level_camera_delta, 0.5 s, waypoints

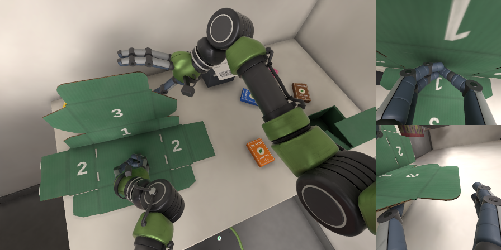R -94 386 327, -96 25 -14, -24 -97 -4, 126, tips 0 -75 145, 12 74 147, -12 74 147. L -131 616 196, -18 69 70, -96 3 -27, 0, tips 0 10 143, 12 1 139, -12 -4 146. Base. Camera 636, 6 88 47, 100 -6 0

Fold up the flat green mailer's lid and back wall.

R511588459500490501500t500501500i500500500m500500500 L499509498499500499500t500483489i500502501m500515492 B500500500
